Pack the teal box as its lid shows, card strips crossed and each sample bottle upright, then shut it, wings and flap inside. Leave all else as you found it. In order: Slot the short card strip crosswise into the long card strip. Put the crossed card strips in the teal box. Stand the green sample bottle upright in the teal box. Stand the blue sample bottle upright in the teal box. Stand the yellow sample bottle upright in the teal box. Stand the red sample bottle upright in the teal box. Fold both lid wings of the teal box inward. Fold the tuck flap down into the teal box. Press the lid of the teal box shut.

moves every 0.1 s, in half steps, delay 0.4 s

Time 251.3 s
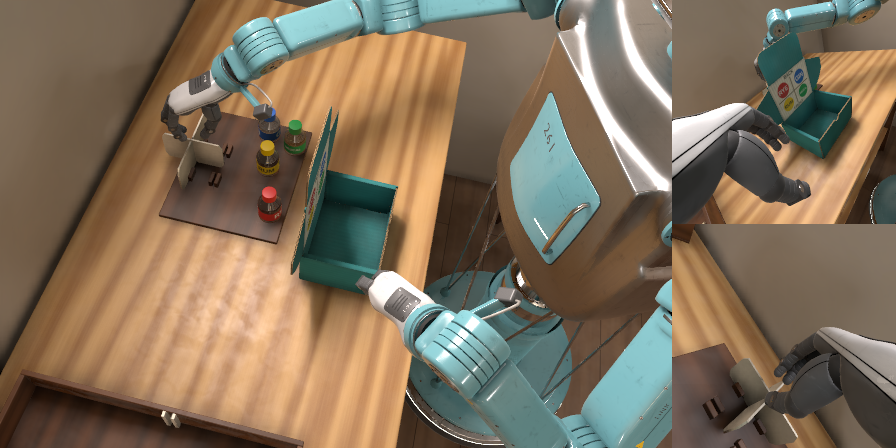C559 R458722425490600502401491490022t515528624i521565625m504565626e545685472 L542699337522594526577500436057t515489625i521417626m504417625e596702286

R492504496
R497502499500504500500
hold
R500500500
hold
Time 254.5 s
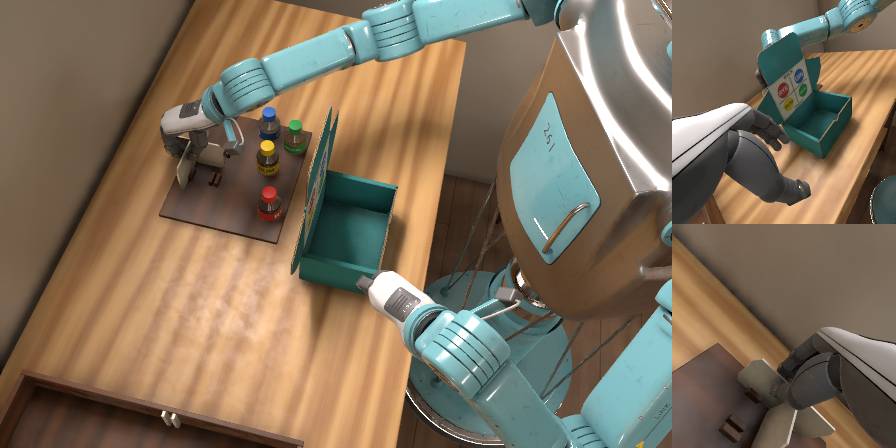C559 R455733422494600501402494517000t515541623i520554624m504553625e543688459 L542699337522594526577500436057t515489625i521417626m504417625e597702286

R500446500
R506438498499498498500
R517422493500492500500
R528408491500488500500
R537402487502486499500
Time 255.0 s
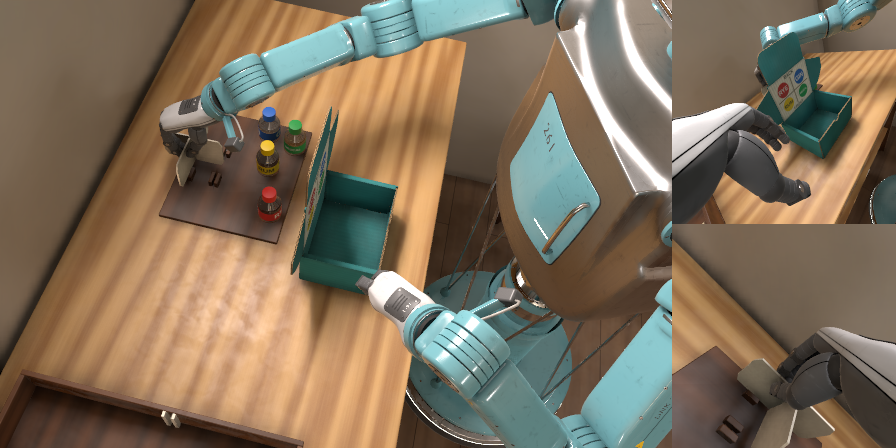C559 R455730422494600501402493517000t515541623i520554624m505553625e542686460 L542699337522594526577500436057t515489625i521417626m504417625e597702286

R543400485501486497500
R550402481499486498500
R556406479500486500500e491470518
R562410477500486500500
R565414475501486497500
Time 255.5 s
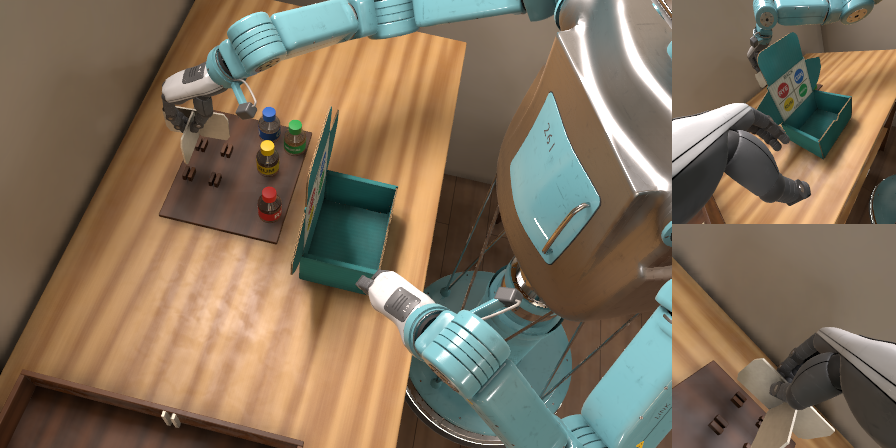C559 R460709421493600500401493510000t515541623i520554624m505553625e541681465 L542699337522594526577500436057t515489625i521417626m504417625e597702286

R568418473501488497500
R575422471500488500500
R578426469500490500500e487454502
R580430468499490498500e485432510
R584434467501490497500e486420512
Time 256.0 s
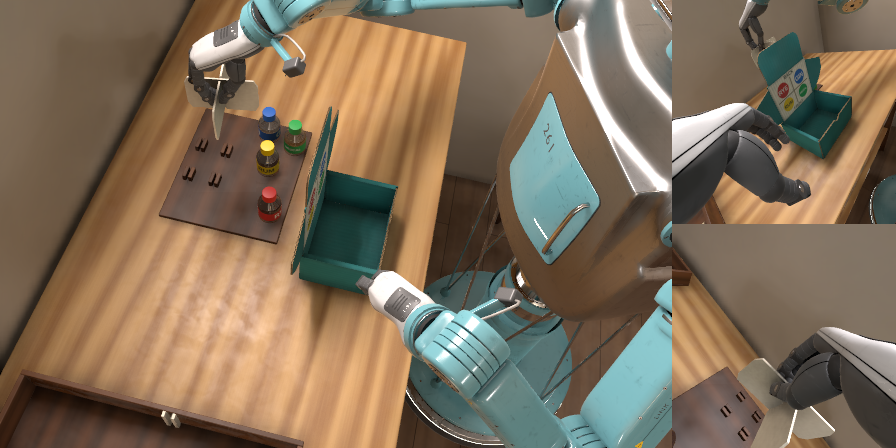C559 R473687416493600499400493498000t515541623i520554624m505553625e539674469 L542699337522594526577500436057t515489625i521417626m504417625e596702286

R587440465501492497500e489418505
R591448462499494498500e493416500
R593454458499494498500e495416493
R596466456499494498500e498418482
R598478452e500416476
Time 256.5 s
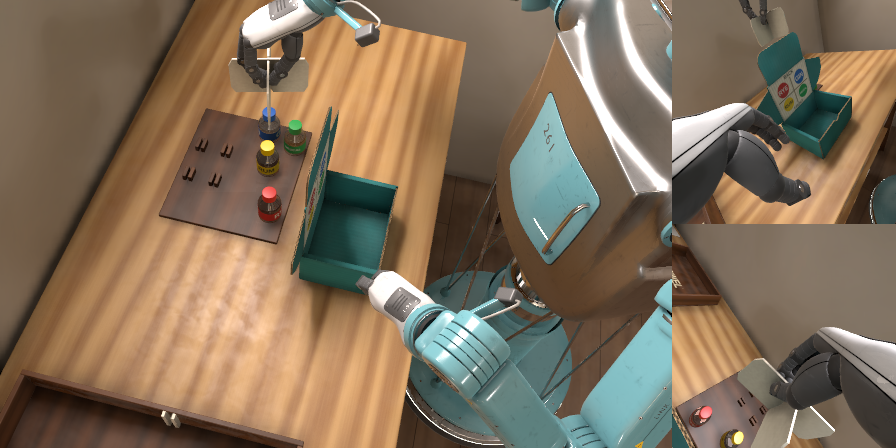C559 R495665407493600499401493487000t515541623i520554624m505553625e535661469 L542699337522594526577500436057t515489625i521417626m504417625e596702286

R595504452499500498500e502424472
R585530451499506498500e503434462
R563564457501510497500e503452459
R538588464501514497500e502468460
R515602473499518498500e501478463
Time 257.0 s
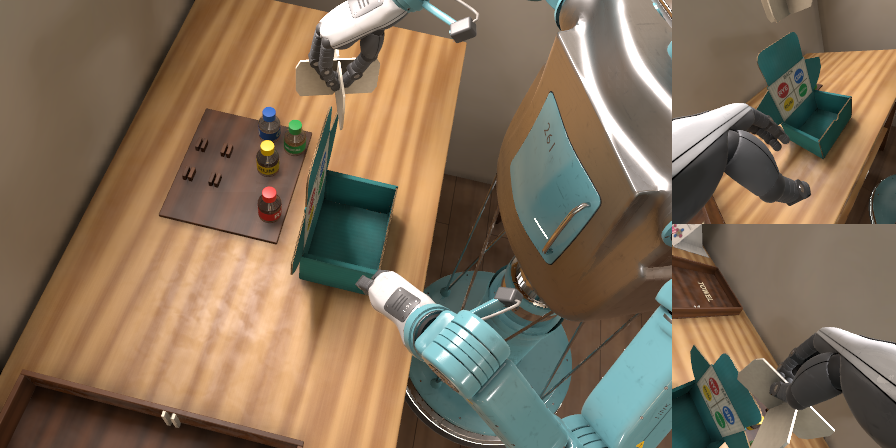C559 R518655398493600499402493482000t515541623i520554624m505553625e534639467 L542699337522594526577500436057t515489625i521417626m504417625e597702286

R499606477497520499500i500490496m500492496e503478459
R492608481500520500500e500488454
R488608482500520500500e493518447
R488606482500520500500e487548449
R490602482498520501500e488558450
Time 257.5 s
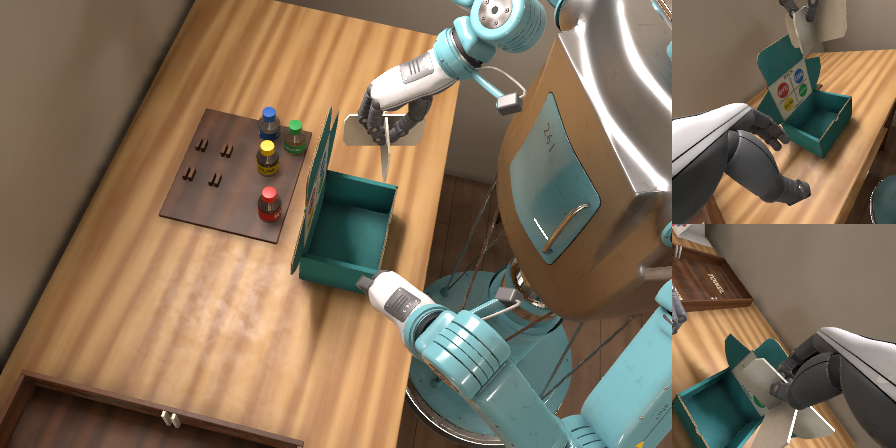C559 R534670387494600500401494490000t515541623i520554624m505553625e535627456 L542699337522594526577500436057t515489625i521417626m504417625e596702286

R494584485500518500500
R497560488500512500500
R500534493500506500500
hold
hold
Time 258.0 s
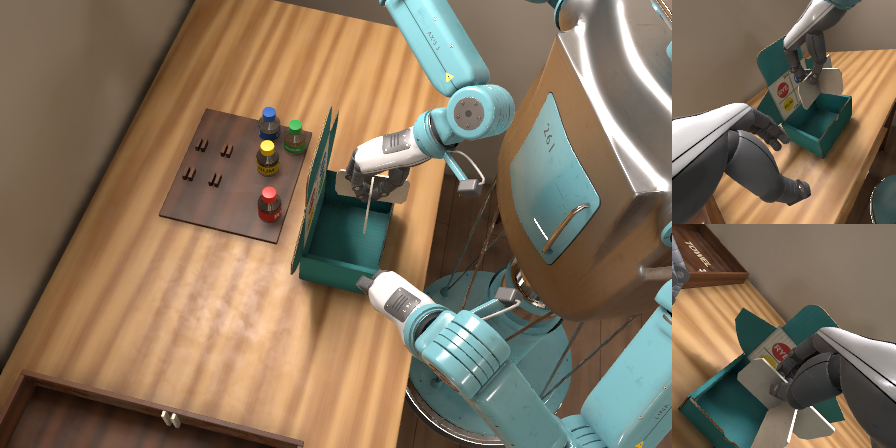C559 R532701381494600501401494511000t516541623i521554624m504553625e533634443 L542699337522594526577500436057t515489625i521417626m504417625e596702286

hold
hold
R485508506501498502500
R472518509501498504500
R472524509501498504500
R482526505
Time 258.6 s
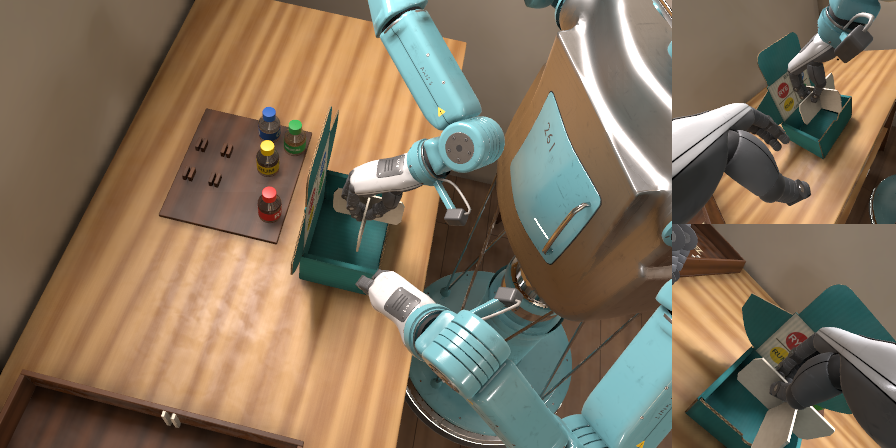C559 R532709380494600501402494517000t516541623i521554624m504553625e533639438 L542699337522594526577500436057t515489625i521417626m504417625e597702286

R492528503
R498530501
R500538500
R500546500m500491495e501524487
R500550500e501524487
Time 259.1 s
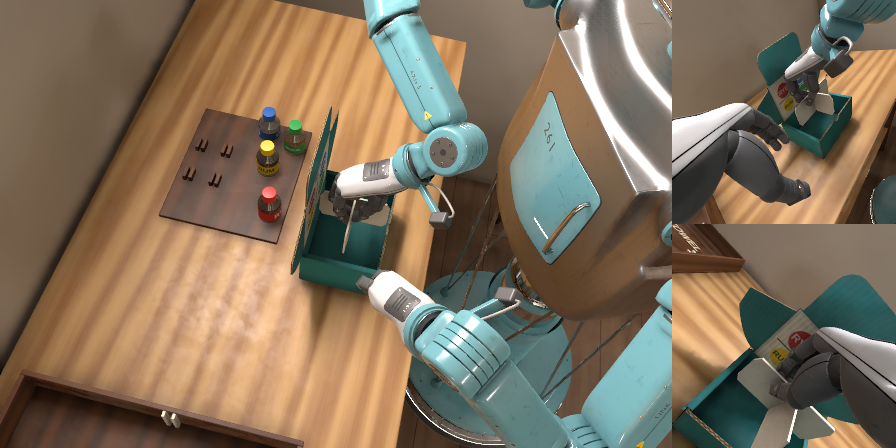C559 R526714381492600502402491515000t516541623i521554624m504553625e532642441 L542699337522594526577500436057t515489625i521417626m504417625e597702286

R500550500
R502548499
R500542500e502540499
R500534500e502540503
R498524501t501514495i499492497m501494497e502532506
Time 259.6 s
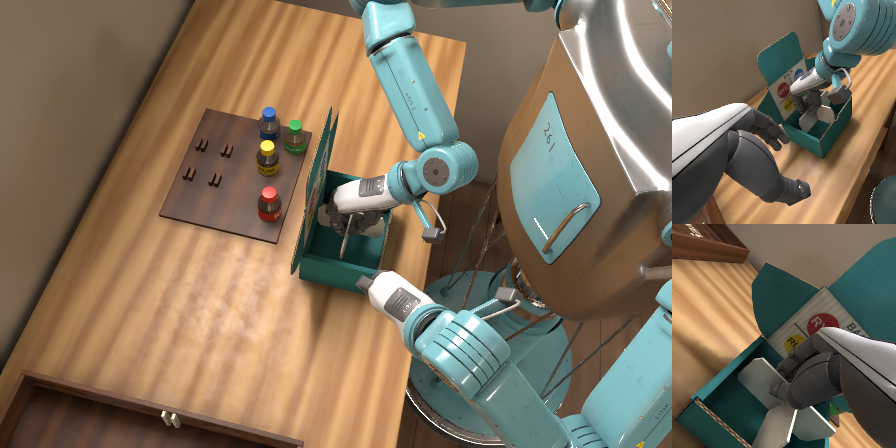C559 R526725381492600502402491515000t516541623i521554624m504552625e532648439 L542699337522594526577500436057t515489625i521417626m504417625e597702286

R500512500t500505498i500497499m500498499e502518503
Rt500499500i500501500m500501500
Rt500499500i500501500m500501500
Rt500499500i500502500m500502500
Rt500498500i500502500m500502500
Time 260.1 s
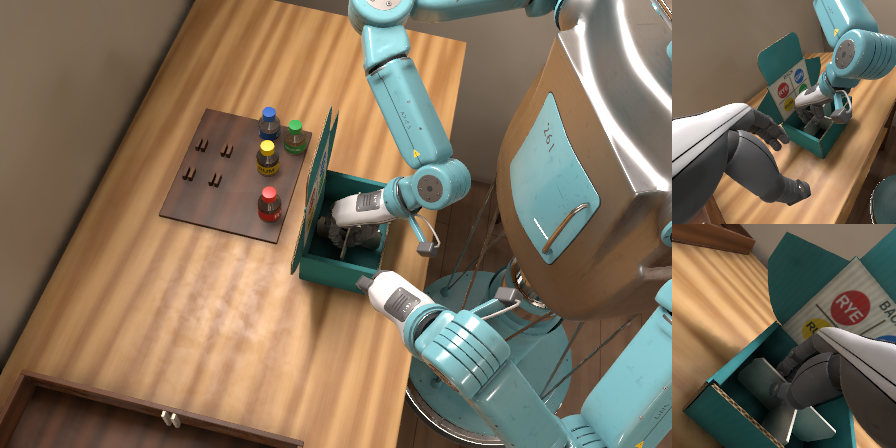C559 R526735381492600502402491515000t516541623i521554624m504553625e533657438 L542699337522594526577500436057t515489625i521417626m504417625e596702286

R500500500t500495500i500506500m500506500
Rt500494500m500507500
hold
Rt500497501i500501501
Ri500501501
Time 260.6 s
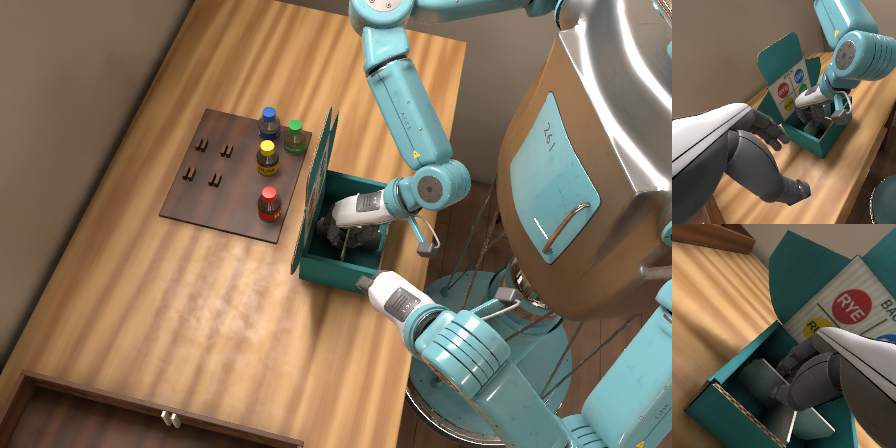C559 R526735381492600502402491515003t515538624i522557625m503555625e533658439 L542699337522594526577500436057t515489625i521417626m504417625e597702286

hold
Rm501500500
hold
hold
R500480500t500498500i500502500m500502500
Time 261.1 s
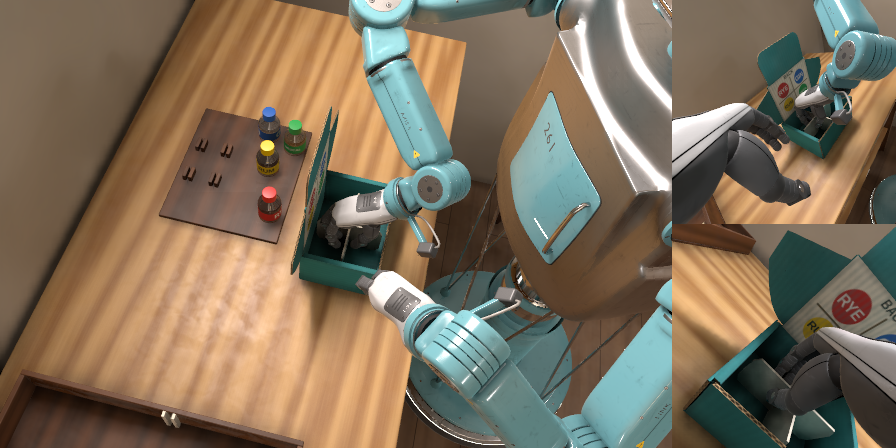C559 R526735381492600502402491515015t515532624i522562626m503562625e533658439 L542699337522594526577500436057t515489625i521417626m504417625e597702286

R501456502
R508436504t500498500
R515430507e497456507
R517436508
R515450507
R508472504
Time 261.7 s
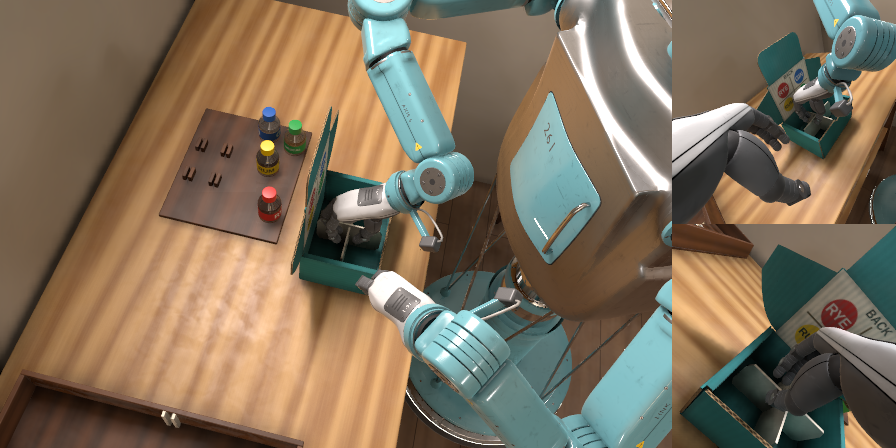C559 R527729381491600501402491515019t515530625i522564626m504564625e532655440 L542699337522594526577500436057t515489625i521417626m504417625e597702286

hold
hold
hold
B499504497
B497513489
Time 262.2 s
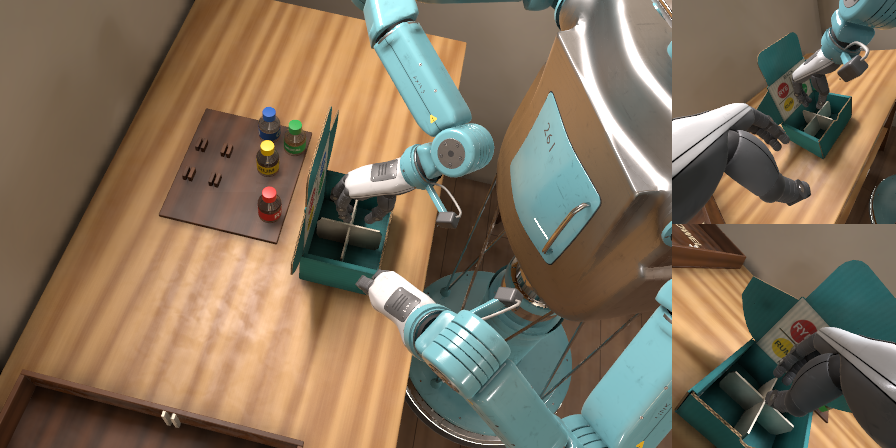C559 R530716383491600501402491515020t515529625i522564626m504564625e532647442 L542699337522594526577500436057t515489625i521417626m504417625e597702286

B494526477
B492539466
B490549458
B489556452
B488559449
B488559449
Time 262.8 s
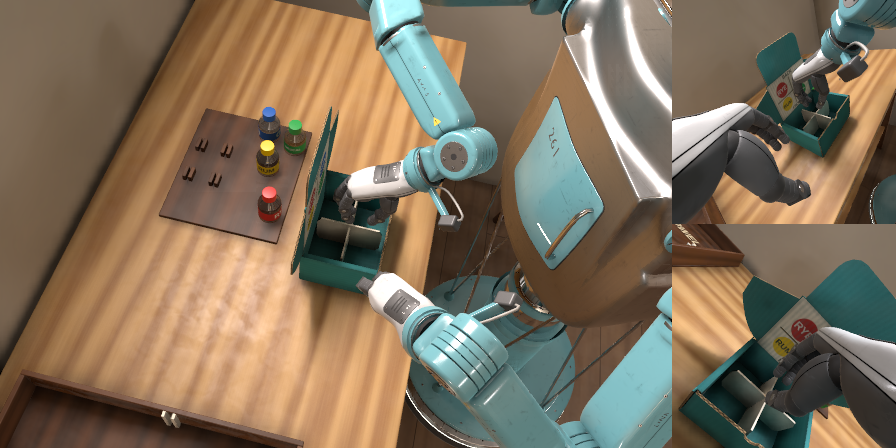C559 R531716382492600502402492518020t515529625i522564626m504564625e536647440 L542699335523594525574500433057t515489625i521417626m504417625e595702282

B489555452
B491547458
B493537467
B495525478
B497511490
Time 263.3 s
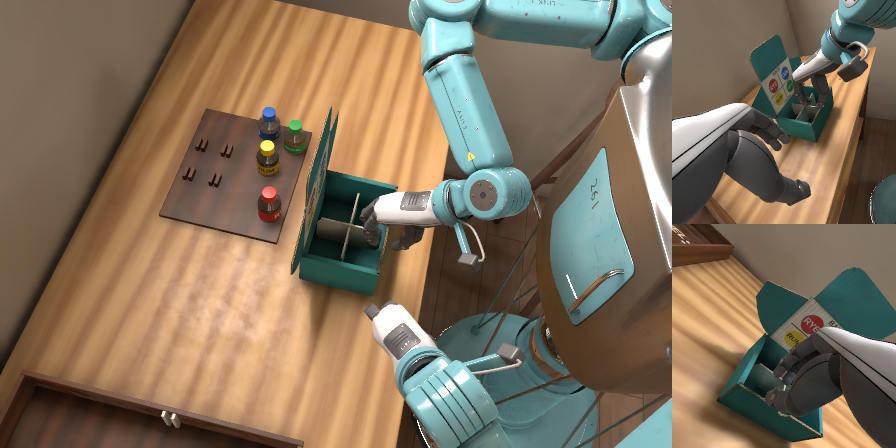C559 R540716372492600503406491534020t515529625i522564626m504564625e556647428 L543699324527594521563500422057t515489625i521417626m504417625e586702262

hold
hold
hold
hold
hold
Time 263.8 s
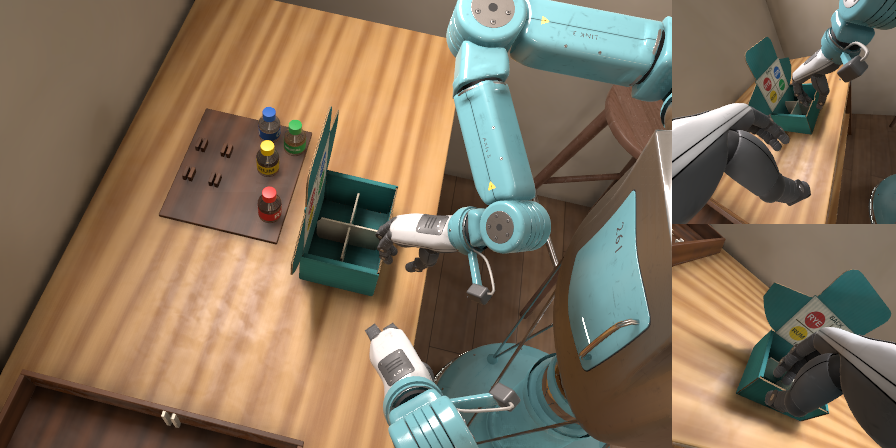C559 R546716363492600504411491546020t515529625i522564626m504564625e566647419 L542699315529594518552500415057t515489625i521417626m504417625e578702251

hold
R493494524500496500500t500499500i500501500m500501500
R485488549501490502500t500493500i500507500m500507500
R478480573501484502500t500490500i500510500m500510500
R473476588503480501500e546462602
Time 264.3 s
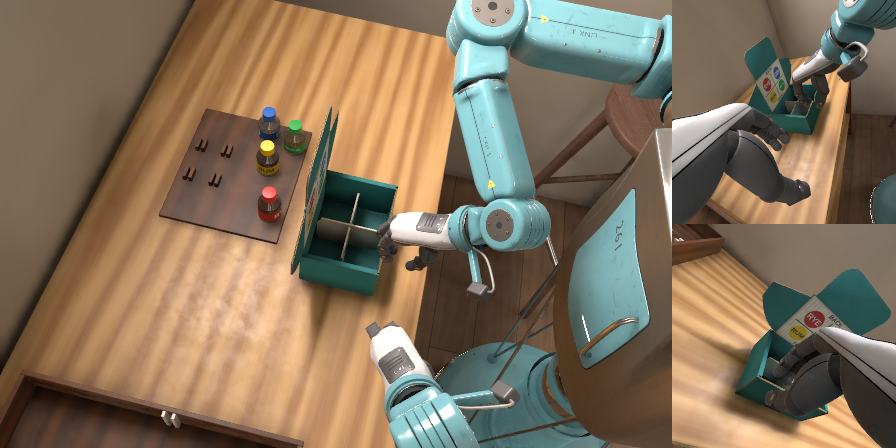C559 R545716364492600504411491545020t515529625i522564626m504564625e566647419 L542699316529594518552500415057t515489625i521417626m504417625e578702251

R473472596503478501500e559460605
R477468598501478502500e574464609
R480462598502476503500e587472606
R483460599504476502500e595476597
R484458598504474502500e605482583
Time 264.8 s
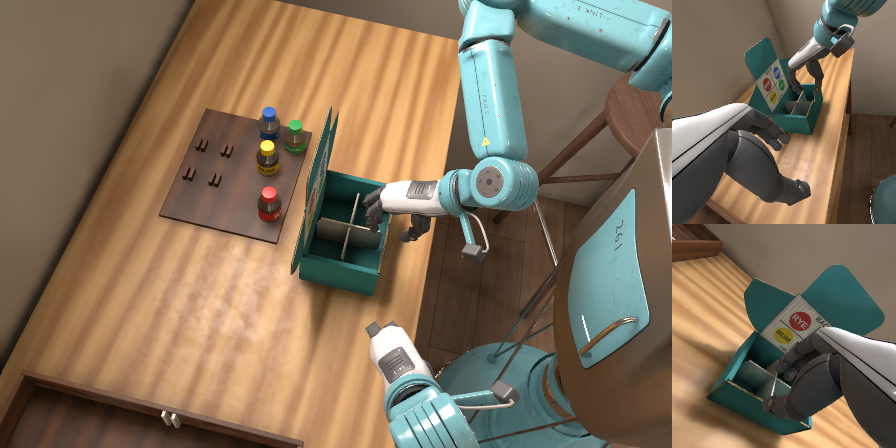C559 R541713378491600504407490536037t515521625i522573626m504573625e572642435 L542699316529594518552500415057t515489625i521417626m504417625e578702251

R486456597504472502500e611488577
R483458596504470502500e605498562
R475462592504468502500e593506548
R464474585505464504500
R453494576505462504500e540520519
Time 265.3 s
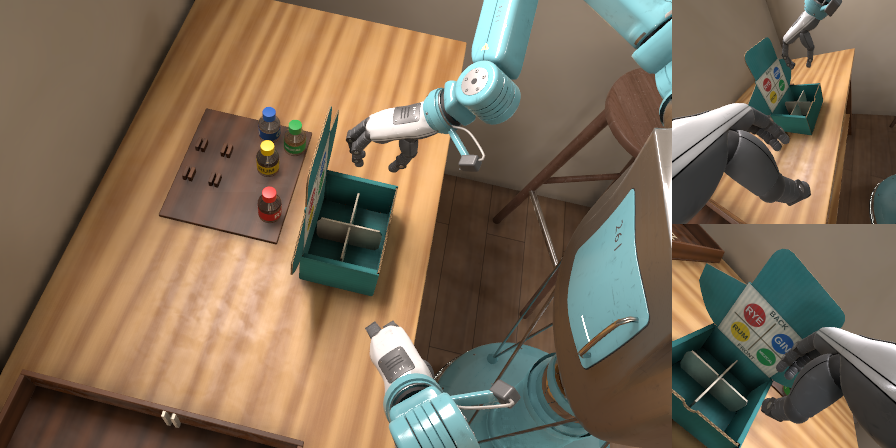C559 R536703403488599504402488514040t515520625i522574626m504574625e595634461 L542699316529594518552500415057t515489625i521417626m504417625e578702251

R439518563505462504500
R431540552505464504500
R429558539505464504500e455520484
R432570532505464504500e442534479
R438580523506464505500e444552478
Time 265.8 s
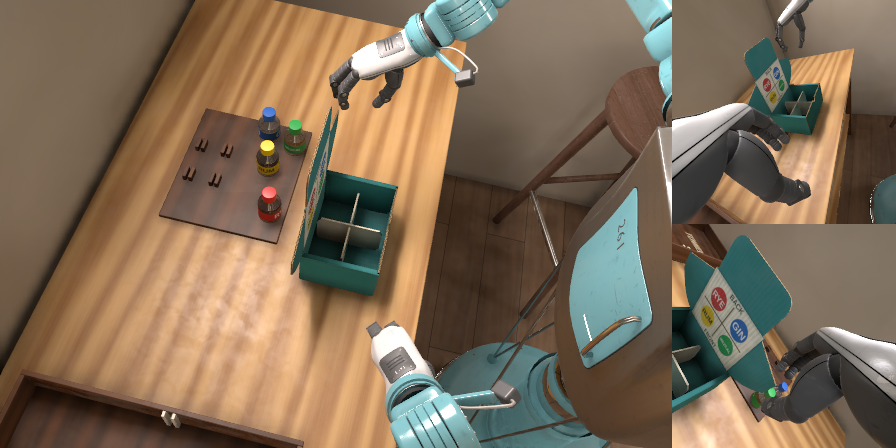C559 R528695426484599504402485484040t515520625i522574626m504574625e616636472 L542699316529594518552500415057t515489625i521417626m504417625e579702251

R445582518506466505500
R457572512505470504500
R470554509503478505500
R485530503502488503500
R496510501
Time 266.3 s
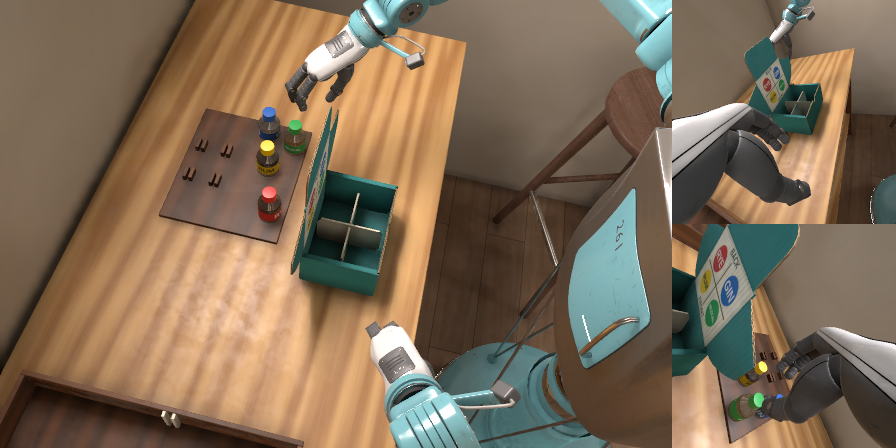C559 R511708436481598502412484456040t515520625i522574626m504574625e604644468 L542699316529594518552500415057t515489625i521417626m504417625e578702251

hold
hold
hold
Re506518501
Re510532500
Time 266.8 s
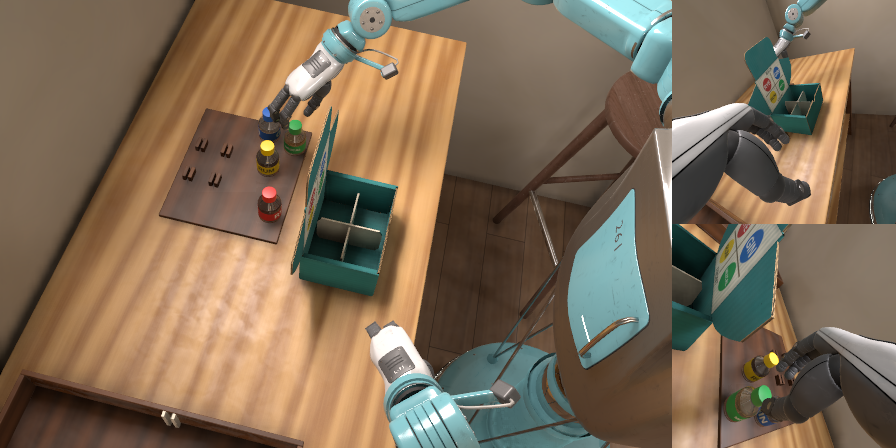C559 R503722438478598501422483439040t515520625i522574626m504574625e598656464 L542699316529594518552500415057t515489625i521417626m504417625e578702251

Re510536500
Re509536499
Re508538497
Re508536494
Re507538493
Re506538491
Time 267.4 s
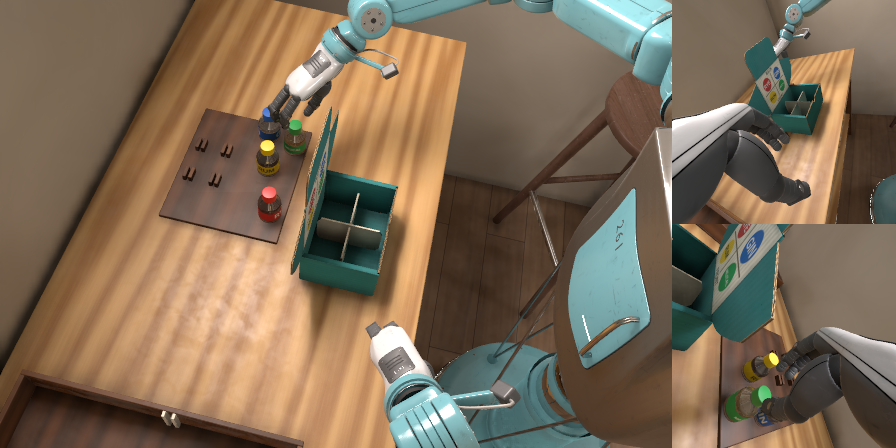C559 R503722438478598501422483439040t515520625i522574626m504574625e599661464 L542699316529594518552500415057t515489625i521417626m504417625e579702251

Re504540488
Re503540486
Re503540483
Re501540480
Re499542477
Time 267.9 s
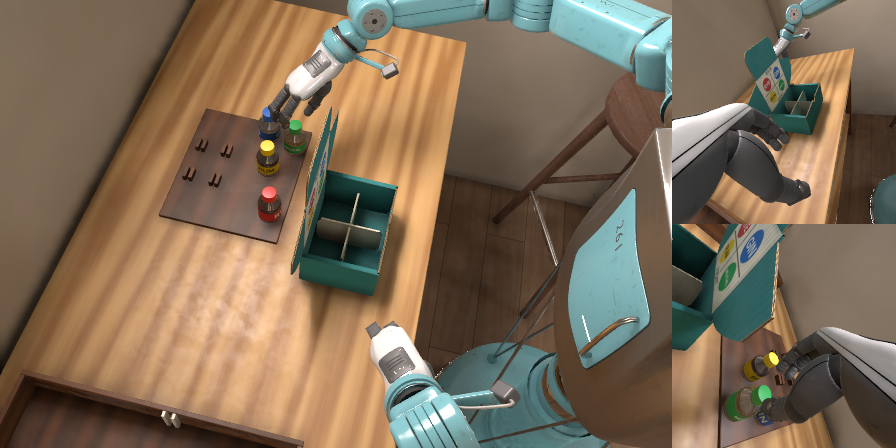C559 R503722438478598501422483439040t515520625i522574626m504574625e601671463 L542699316529594518552500415057t515489625i521417626m504417625e578702251

Re498542475
hold
Re499512491
hold
hold
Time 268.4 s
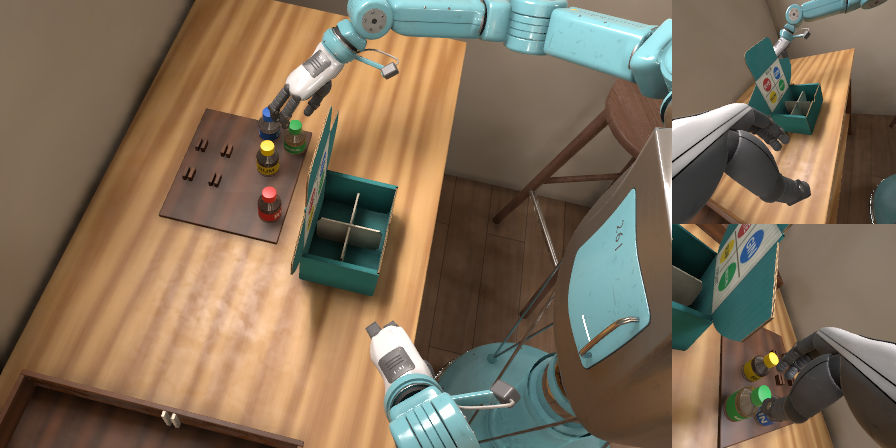C559 R503722438478598501422483439040t515520625i522574626m504574625e602682458 L542699316529594518552500415057t515489625i521417626m504417625e578702251

hold
R501516502t500503500i499499500
R502532503t500507499i499496499m500499500
R501538502t500502500i500497500m500498500
R498532501t500504500i500497500m500499500
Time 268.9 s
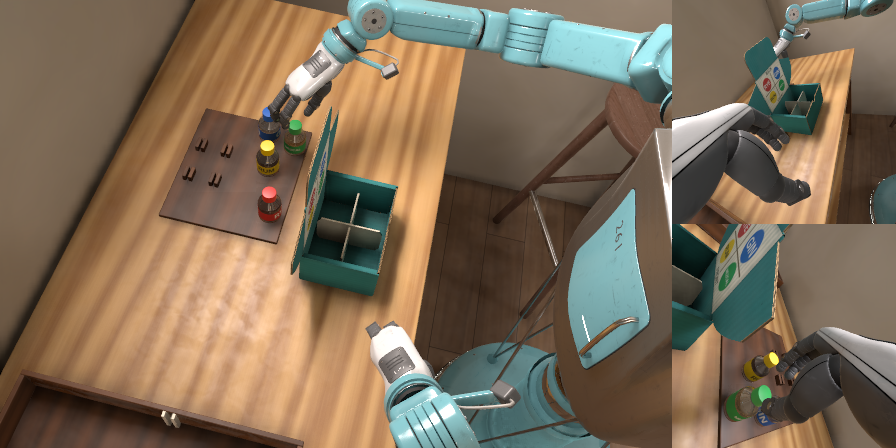C559 R503722438478598501422483439040t515520625i522574626m504574625e601685455 L542699316529594518552500415057t515489625i521417626m504417625e578702251

R500520500t501508498i500495499m500497499
Rt500499500i500501500m500499500
Ri500502500
Rt499499501i500499501m500499501
Rt500503500i500496500m500496500
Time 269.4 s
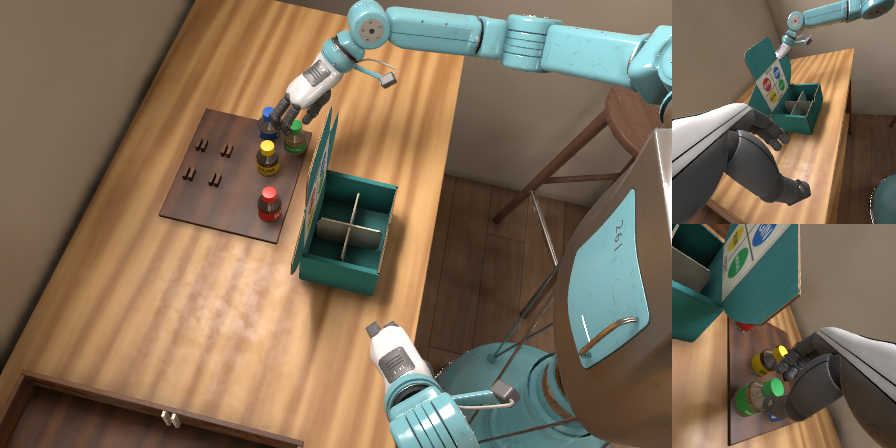C559 R503728439478598501422483439034t515524624i521571625m504573625e602688454 L542699316529594518552500415057t515489625i521417626m504417625e578702251

Rt500504500i500495500m500495500
R500500500t500504500i500495500m500495500
Rt500504500i500495500m500495500
Rt500504500i500495500m500495500
Rt500499500i500499500m500495500
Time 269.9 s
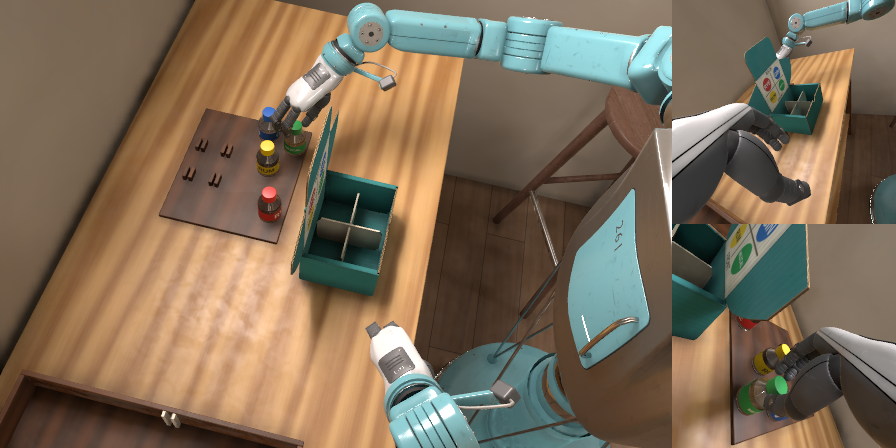C559 R503730439478598501422483439029t515526624i521569625m504570625e602688454 L542699316529594518552500415057t515489625i521417626m504417625e578702251

Rt500503499i500497499m500500499
Rt501510497i500494498m500499499
Rt501515496i500491497m500498498
Rm500496499
hold
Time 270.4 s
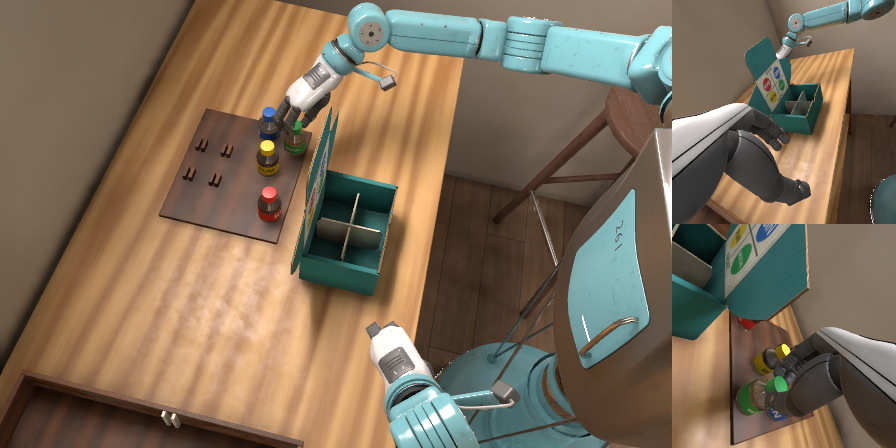C559 R503730439478598501422483439021t515528625i521564626m504563626e602688454 L542699316529594518552500415057t515489625i521417626m504417625e578702251

hold
R500476500t502513496i499491497m500496498
R504452502500498500500
R521428505500496500500t502515496i499490497m500495498
R539420507500492500500
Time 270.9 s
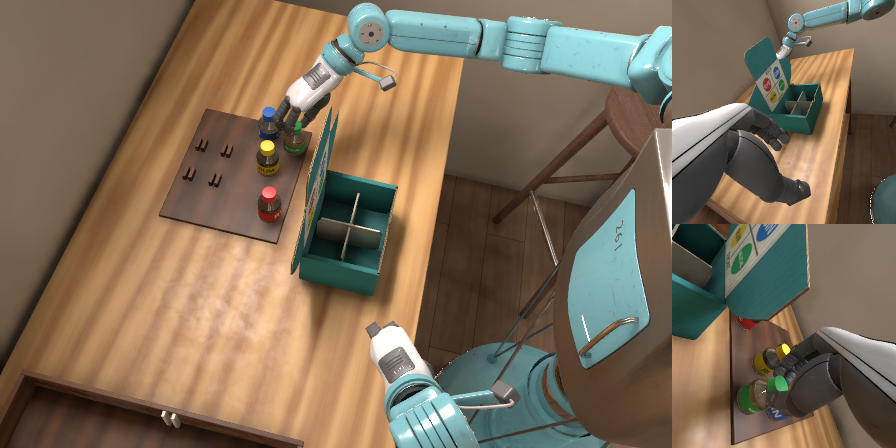C559 R503730439478598501422483439018t515530624i522562625m504564625e602688454 L542699316529594518552500415057t515489625i521417626m504417625e578702251

R560422510500490500500
R575432507498490501500
R585442497497490499500
R587448482499488498500
R577464457499486498500
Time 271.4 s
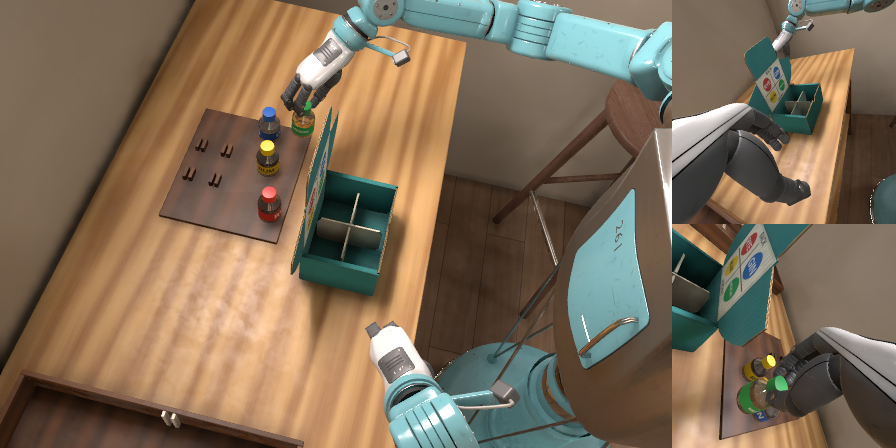C559 R507717440478598500424483437017t515530624i521562625m504563625e605684459 L542699316529594518552500415057t515489625i521417626m504417625e578702251

R566478433499484498500
R548496414499484498500
R531506404500486500500
R521516399500488500500
R513520399498488501500
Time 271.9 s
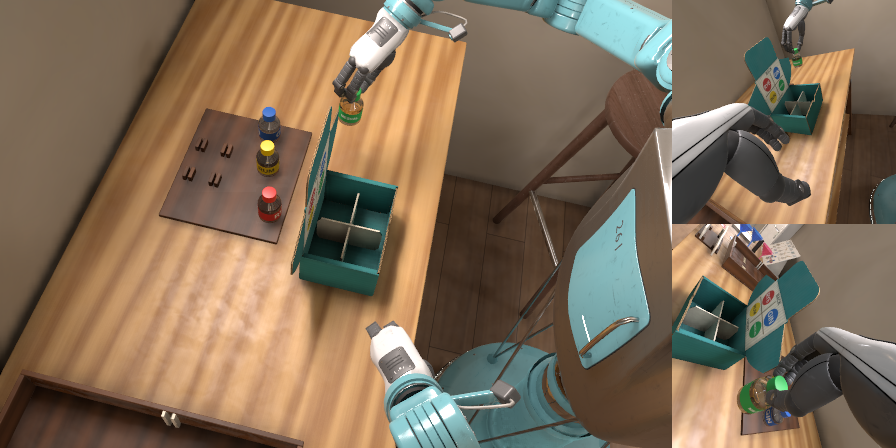C559 R528702436478597498431483430017t515530624i521562625m504563625e621677469 L542699316529594518552500415057t515489625i521417626m504417625e578702251

R509520399497488499500
R505520405499490498500
R505516422500492500500
R504514442500494500500
R503506469
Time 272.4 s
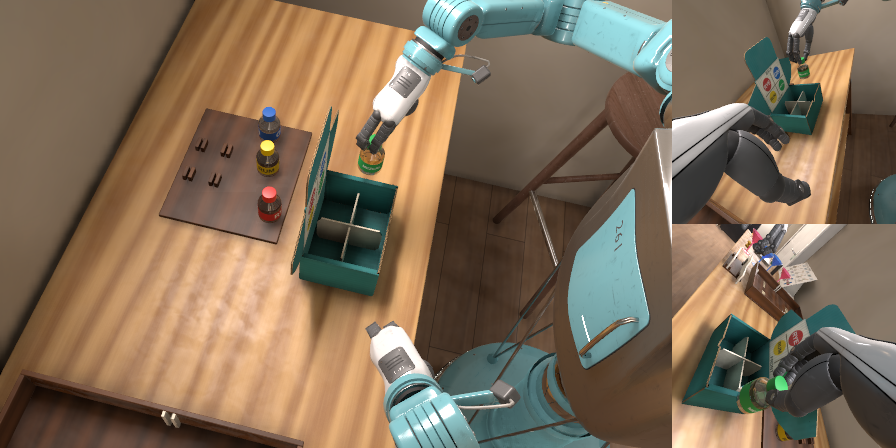C559 R537705409478597495441483421017t515530624i521562625m504563625e620681467 L542699316529594518552500415057t515489625i521417626m504417625e578702251

R500502490498498501500
hold
hold
R500498500
R500508500
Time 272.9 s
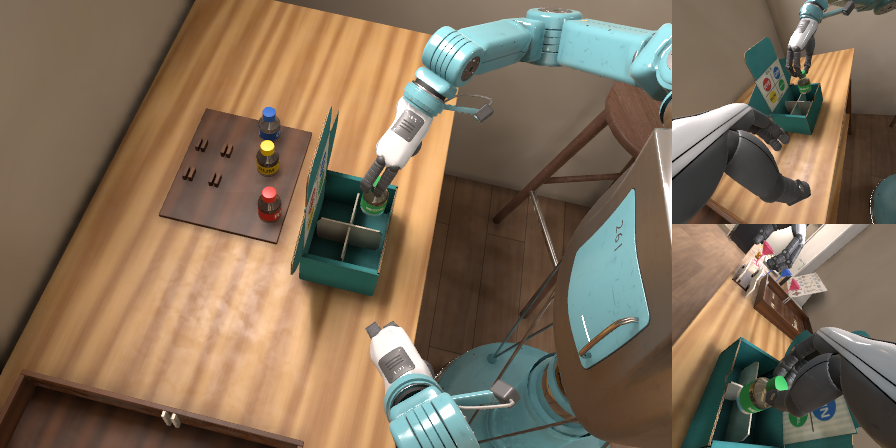C559 R538708393479598494445483418017t515530624i521562625m504563625e612688460 L542699316529594518552500415057t515489625i521417626m504417625e578702251

R499526503
R498544504502502499500
R499554503
R500558500
R500558500
R500554500
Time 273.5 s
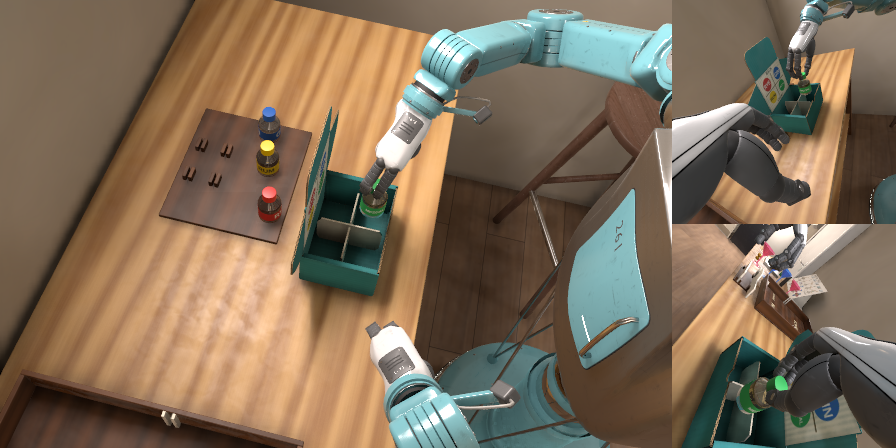C559 R538710394479597493446482418017t515530624i521562625m504563625e613689460 L542699316529594518552500415057t515489625i521417626m504417625e578702251

R500544500t500515496m501496499
R500532500
R500524500
R501516502t501507498i499495499m500498499
Rt501500500i499500500m499500500
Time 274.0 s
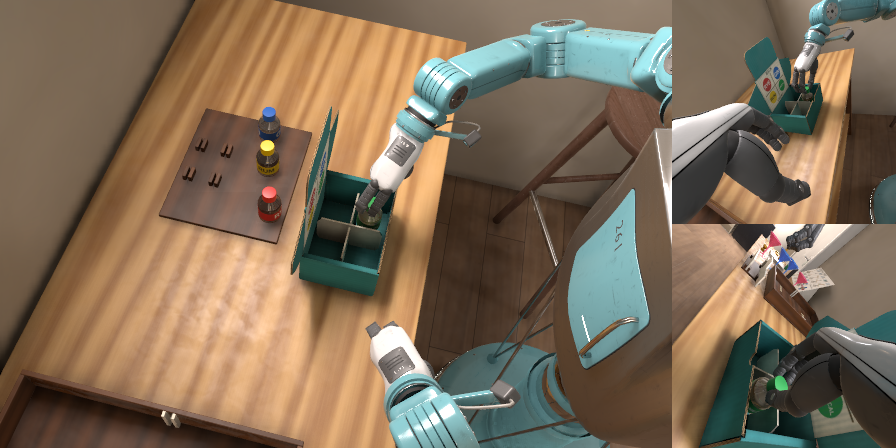C559 R537725394479598494445483418017t515530624i521562625m504563625e617694458 L542699316529594518552500415057t515489625i521417626m504417625e578702251

Rt501499500i500501500m500501500
Rt500498500i500501500m500501500
Rt500498500i501502500m500502500
Rt500497500i500503500m500503500
Rt500497500i500503500m500503500
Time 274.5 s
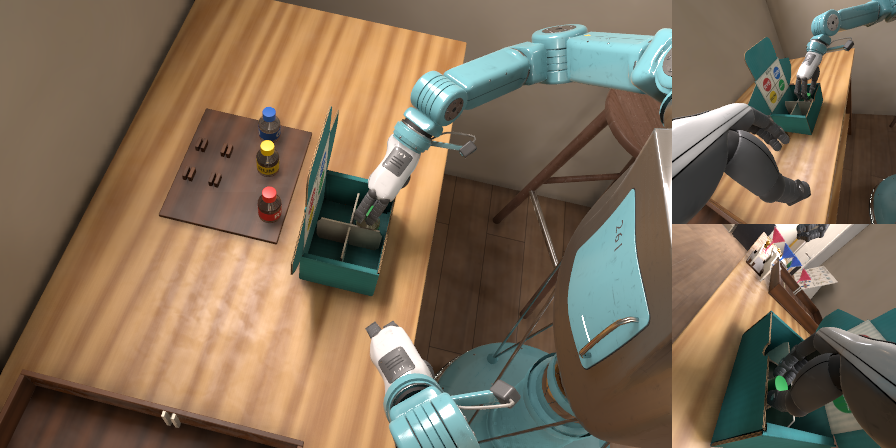C559 R537731394479598494445483418019t515530624i521563626m504564625e618695457 L542699316529594518552500415057t515489625i521417626m504417625e578702251

hold
hold
Ri500501500
hold
hold
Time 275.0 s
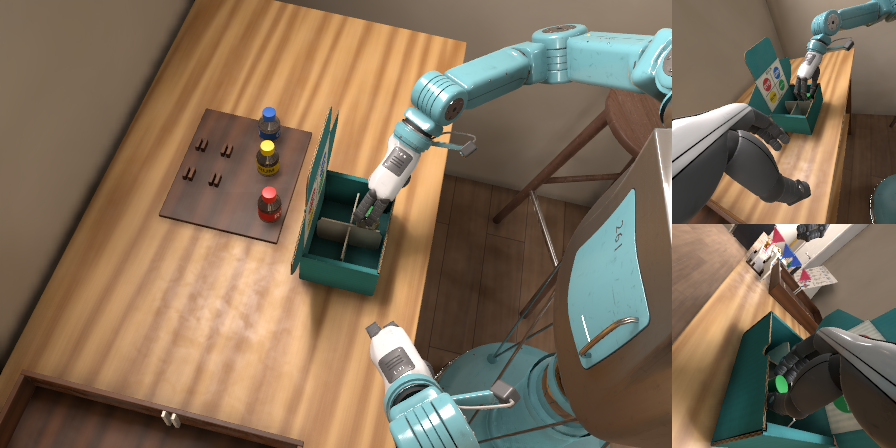C559 R538731394479598494445483418026t515526625i521567626m504568625e618695457 L542699316529594518552500415057t515489625i521417626m504417625e578702251

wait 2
R501474502
R501446504t500498500i500502500m500502500
R503424522t500494500i500506500m500506500
R505414543500502500500
R500414560500506500500
R492420573500510500500
R482428580500512500500
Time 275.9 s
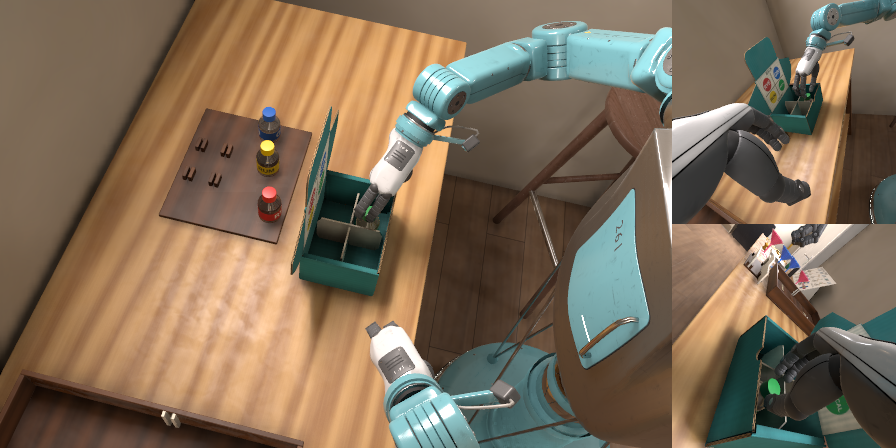C559 R538726395479598494445483418029t515525624i521569626m504569625e617693458 L542699316529594518552500415057t515489625i521417626m504417625e578702251

R474432583500514500500
R462442586500516500500
R449456585500518500500
R433480580500518500500
R421504569500518500500
